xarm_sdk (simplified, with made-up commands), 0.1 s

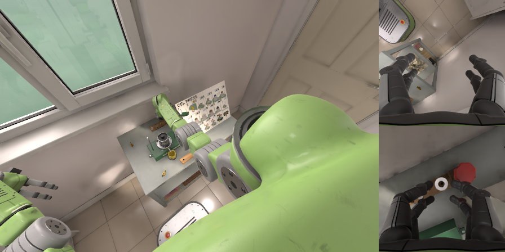R 717 -298 94, 36 -16 -92, -40 -91 0, 33, tips 18 -24 146, 18 25 146, -18 25 147, -18 -25 146. L 558 374 257, 0 0 -100, 69 73 0, 107, tips 18 62 147, 18 -61 147, -18 -62 147, -18 62 146. Base. Camera 94 -45 851, 47 -36 -81, -61 -79 0
right.set_servo_cartesian([716.9, -297.9, 93.8, -179.9, -22.9, -23.9])
right.set_gripper_position(226)
right.move_thumb(18.0, -24.4, 146.5)
right.move_index(18.4, 25.1, 146.3)
right.move_middle(-18.4, 24.5, 146.6)
right.move_ring(-18.4, -24.6, 146.2)
left.set_servo_cartesian([558.3, 374.3, 257.5, -179.9, 0.0, 136.6])
left.set_gripper_position(722)
left.move_thumb(18.3, 61.7, 146.8)
left.move_index(18.4, -61.4, 146.9)
left.move_middle(-18.4, -61.9, 146.7)
left.move_ring(-18.4, 62.0, 146.2)
base.move(0.0, 0.0, 0.0)

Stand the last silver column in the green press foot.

right.set_servo_cartesian([717.3, -297.9, 84.0, -179.8, -23.1, -23.9])
right.move_index(18.4, 25.1, 146.2)
right.move_middle(-18.4, 24.7, 146.1)
left.set_servo_cartesian([558.0, 374.3, 257.6, -179.9, 0.0, 136.6])
left.set_gripper_position(728)
left.move_thumb(18.1, 62.5, 147.0)
left.move_index(18.4, -61.5, 146.8)
left.move_middle(-18.4, -62.2, 146.7)
left.move_ring(-18.4, 61.6, 146.2)
base.move(0.0, -0.1, 0.0)
